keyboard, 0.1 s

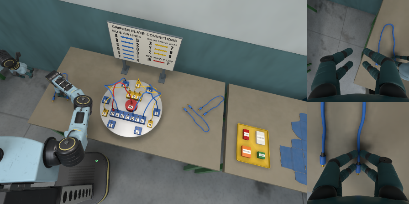R -539 1138 562, -4 100 0, 96 4 29, 2, tips 18 -6 130, 19 11 130, -19 12 129, -19 -10 129. L -730 972 612, -11 97 21, 99 10 7, 23, tips 18 19 131, 19 -19 131, -19 -20 131, -19 20 131. Base. Camera 1939, 6 91 41, 100 -7 0

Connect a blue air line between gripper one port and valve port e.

R> d2 r8 s1 e1 j6 x2 L> d15 f13 s10 k2 l1
